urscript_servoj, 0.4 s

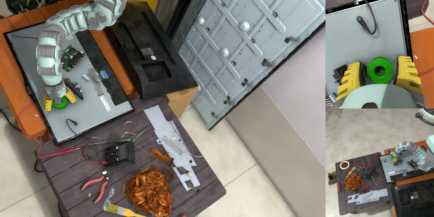R joints 62 4 31 29 79 -33 -31, 394 -295 32, 30 -4 -95, -9 -100 1, 66. Torso joints 238. Camera 911 -414 1120, -25 38 -89, 54 82 20
servoj([1.0896, 0.0741, 0.5418, 0.5000, 1.3711, -0.5675, -0.5460])
rq_move(63)
set_torso([0.238])

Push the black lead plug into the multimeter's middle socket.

servoj([1.1160, 0.0897, 0.5312, 0.5084, 1.3965, -0.5861, -0.5367])
rq_move(180)
